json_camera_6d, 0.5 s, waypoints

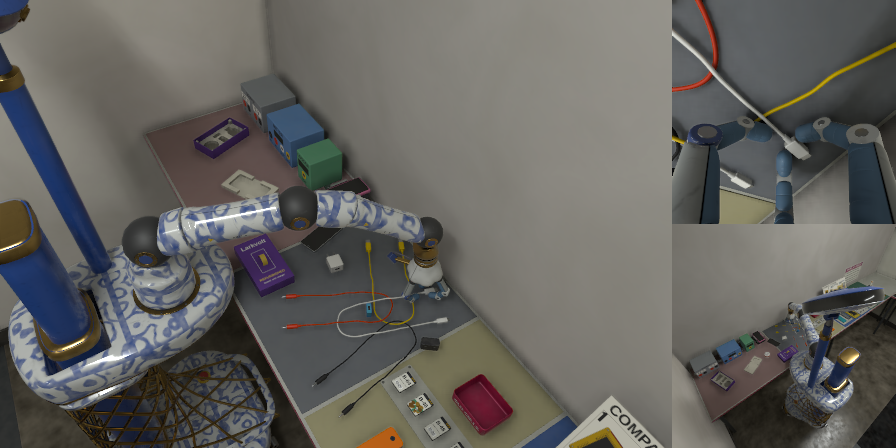R 238 191 1438, 8 68 73, 83 -45 32, 29, tips 0 -23 133, 19 11 133, -19 11 133. Base. Camera 1180, 0 -69 -73
{"arm": {"position": [0.238, 0.191, 1.438], "rotation": [-0.546, -0.581, 0.604, 0.834, -0.446, 0.325], "gripper": 0.029, "thumb": [0.000, -0.023, 0.133], "index": [0.019, 0.011, 0.133], "middle": [-0.019, 0.011, 0.133]}, "base": [0.000, 0.000, 0.000]}

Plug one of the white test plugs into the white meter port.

{"arm": {"position": [0.238, 0.193, 1.440], "rotation": [-0.546, -0.581, 0.604, 0.834, -0.446, 0.325], "gripper": 0.019, "thumb": [0.000, -0.018, 0.133], "index": [0.015, 0.008, 0.133], "middle": [-0.015, 0.008, 0.133]}, "base": [0.000, 0.000, 0.000]}
